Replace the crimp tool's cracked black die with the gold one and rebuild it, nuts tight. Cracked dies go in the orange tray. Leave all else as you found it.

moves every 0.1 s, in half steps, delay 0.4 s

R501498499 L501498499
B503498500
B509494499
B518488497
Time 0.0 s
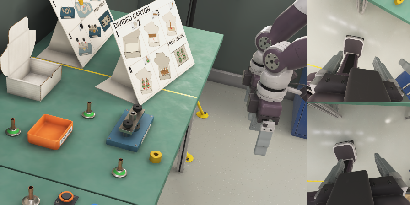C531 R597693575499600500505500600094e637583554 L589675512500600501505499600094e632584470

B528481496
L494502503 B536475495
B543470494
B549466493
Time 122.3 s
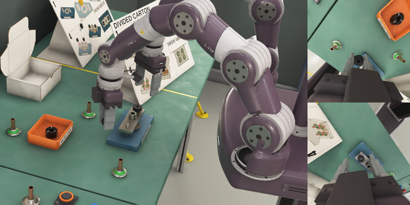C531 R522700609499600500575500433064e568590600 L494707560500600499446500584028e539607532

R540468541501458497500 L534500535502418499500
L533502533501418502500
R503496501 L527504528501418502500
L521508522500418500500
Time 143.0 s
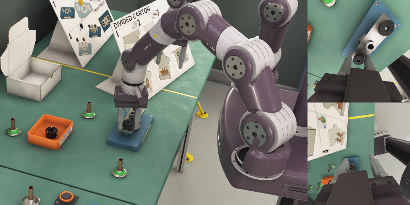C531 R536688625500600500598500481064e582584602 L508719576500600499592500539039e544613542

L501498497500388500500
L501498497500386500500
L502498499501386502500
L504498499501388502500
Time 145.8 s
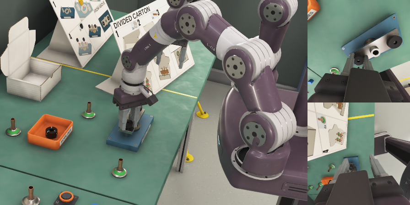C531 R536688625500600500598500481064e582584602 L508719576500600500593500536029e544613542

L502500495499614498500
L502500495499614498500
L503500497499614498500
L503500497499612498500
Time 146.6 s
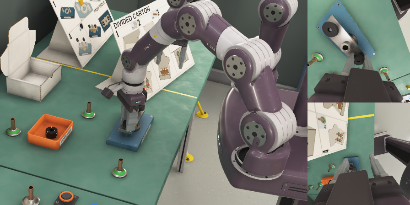C531 R536688625500600500598500481064e582584602 L508719576500600500527500404029e544613542

L503500497500528500500
L501500497
hold
L501500497500502500511
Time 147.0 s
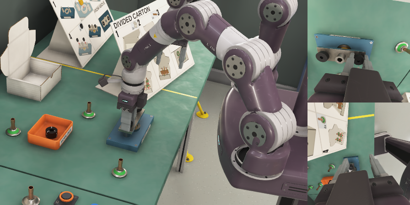C531 R536688625500600500598500481064e582584602 L508719576500600500454500411028e544613542

hold
hold
hold
L502494499498496501500
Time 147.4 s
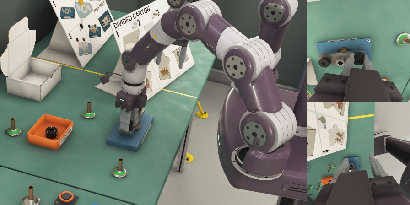C531 R536688625500600500598500481064e582584602 L508719576500600500449500414029e544613542

L502466499498472501500
L503434497501448502525
L515430484501434502500
L527444469500428500500
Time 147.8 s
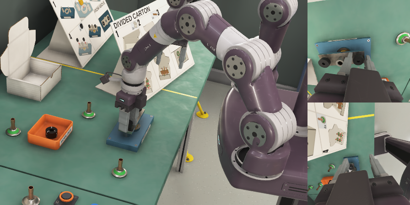C531 R536688625500600500598500481064e582584602 L508719576500600500450500414039e544613542

L541460455500426500500
L551468446500422500500
L557472439500422500500
L557474439500422500500
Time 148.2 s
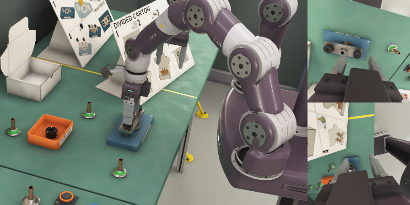C531 R536688625500600500598500481064e582584602 L511706573499600500491500400064e549604537

L558474437499420498500
L558474437499420498500
L559474439497422499500
L554476442497426499500e545468459
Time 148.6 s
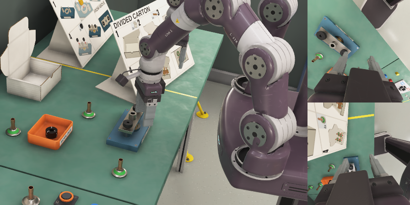C531 R536688625500600500598500481064e582584602 L522701561499600501546501411064e558595528

L536484464499452498500e527480473
Re498500501 L514494485e508490493
hold
L500500500
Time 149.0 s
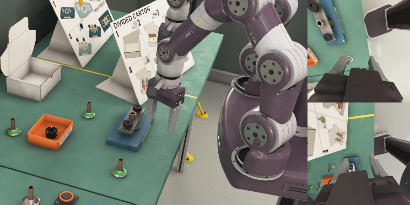C531 R536688625500600500598500481064e582584602 L533696548499600500587501450064e568587518

hold
hold
hold
hold
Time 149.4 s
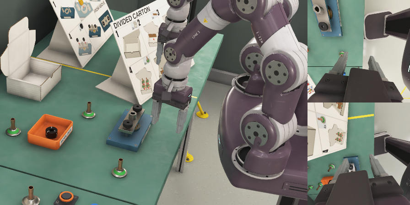C531 R536688625500600500598500481064e582584602 L535695547500600500590500457064e569586517

hold
hold
hold
hold
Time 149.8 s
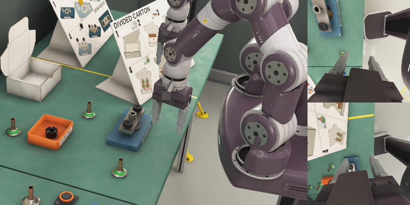C531 R536688625500600500598500481064e582584602 L535695547500600500590500457064e569586517

hold
hold
hold
hold
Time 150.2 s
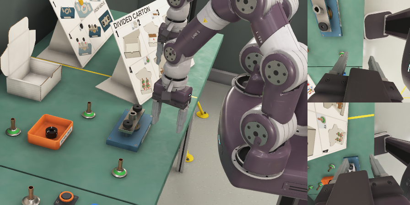C531 R536688625500600500598500481064e582584602 L535695547500600500590500457064e569586517

hold
hold
hold
hold
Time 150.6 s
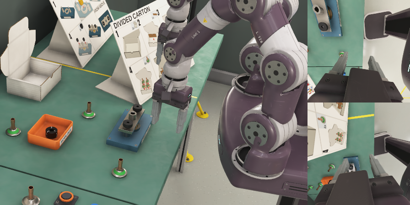C531 R536688625500600500598500481064e582584602 L535695547500600500590500457064e569586517

done
